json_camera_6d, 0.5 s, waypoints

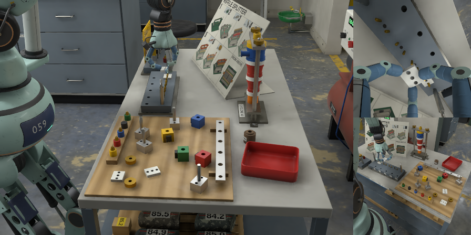R -41 -170 1439, 4 89 46, -36 -42 84, 34, tips 0 -27 133, 17 11 130, -24 15 133. Base. Camera 634, -3 -88 -48
{"arm": {"position": [-0.041, -0.170, 1.439], "rotation": [-0.932, 0.200, -0.301, -0.359, -0.416, 0.836], "gripper": 0.034, "thumb": [0.000, -0.027, 0.133], "index": [0.017, 0.011, 0.130], "middle": [-0.024, 0.015, 0.133]}, "base": [0.000, 0.000, 0.000]}

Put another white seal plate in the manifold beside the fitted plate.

{"arm": {"position": [-0.039, -0.149, 1.463], "rotation": [-0.914, 0.229, -0.336, -0.403, -0.406, 0.820], "gripper": 0.020, "thumb": [0.000, -0.019, 0.129], "index": [0.017, 0.011, 0.131], "middle": [-0.017, 0.005, 0.128]}, "base": [0.000, 0.000, 0.000]}
